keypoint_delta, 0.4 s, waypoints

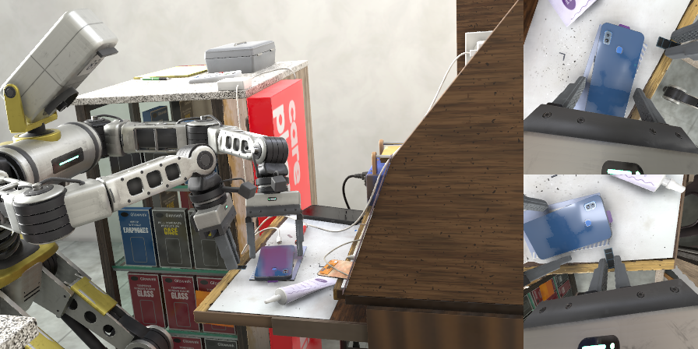R -101 482 1155, 23 97 -4, -17 0 -99, 13. L -16 502 1235, -3 93 -37, -100 0 8, 86. Camera 523, -2 26 96, 100 9 0

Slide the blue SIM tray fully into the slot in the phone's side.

R506520506501499500507499510 L500502501518500498482499500
